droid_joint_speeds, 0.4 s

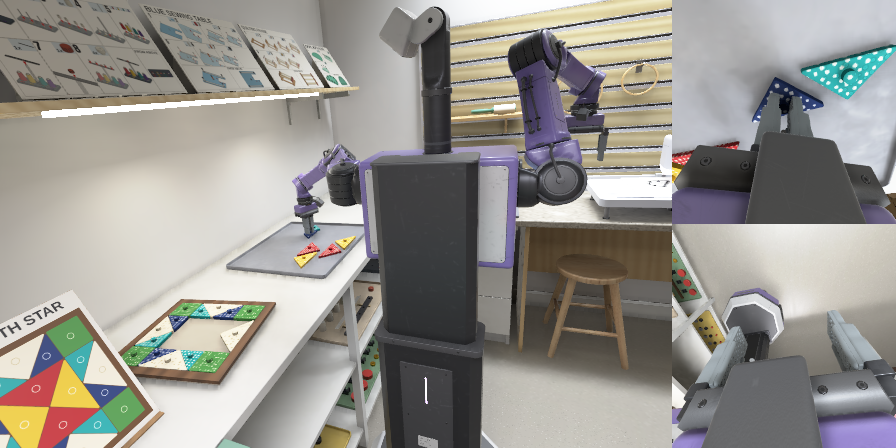R joints 162 -13 -27 98 45 -86 -5, 475 -346 323, 0 0 -100, 0 -100 0, 94. L joints 99 22 -51 50 76 -77 26, 507 632 33, 0 -1 -100, 90 -44 1, 12. Torso joints 709. Base. Camera -834 -142 564, 86 41 -32, 40 -91 -11

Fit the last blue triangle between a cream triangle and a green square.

[0.00, 0.00, 0.00, 0.00, 0.00, 0.00, 0.00, 0.00, 0.40, -0.30, -0.23, 0.86, 0.08, 0.12, -0.35, 1.00, -0.001, 0.000, 0.000, 0.000]
